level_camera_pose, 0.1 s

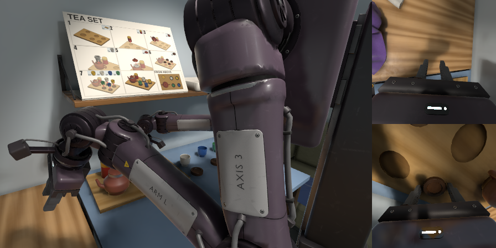R -186 473 812, -16 99 5, -29 0 -96, 68. L -289 312 383, -51 86 7, -50 -36 79, 30. Base. Camera 502, 1 31 95, 100 -5 0
R453618453484599505471500404068 L428578346449586507450464579030 B500500500

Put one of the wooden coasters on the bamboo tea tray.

R453616453484599505471501404068
